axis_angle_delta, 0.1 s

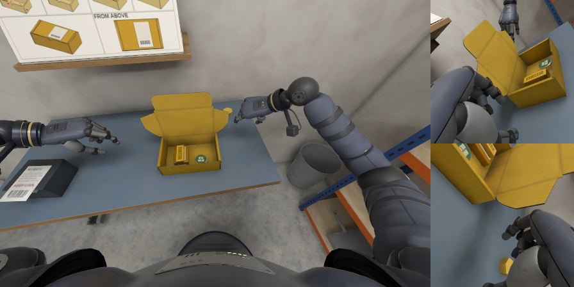R 546 -125 955, 44 0 -90, 4 100 2, 46, tips 15 5 124, 15 89 126, 6 44 74, -10 41 66, -21 39 60. L 397 331 991, 19 -37 -91, -40 81 -42, 23, tips 15 -20 124, 15 -74 126, 6 -43 74, -10 -40 66, -22 -39 60. Base. Head 0 52. Camera 125 -1 1354, 62 0 -79, 0 -100 0

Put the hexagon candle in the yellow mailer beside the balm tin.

right position: 5.0 0.6 -1.2; rotation: -0.01 -0.82 -0.57 3.0; gripper: 4.6; thumb: 0.0 0.0 0.0; index: 0.0 0.0 0.0; middle: 0.0 0.0 0.0; ring: 0.0 0.0 0.0; little: 0.0 0.0 0.0
left position: 0.0 0.1 0.0; gripper: 2.3; thumb: 0.0 0.0 0.0; index: 0.0 0.0 0.0; middle: 0.0 0.0 0.0; ring: 0.0 0.0 0.0; little: 0.0 0.0 0.0
base: 0.0 0.0 0.0
head: 0.1 0.0
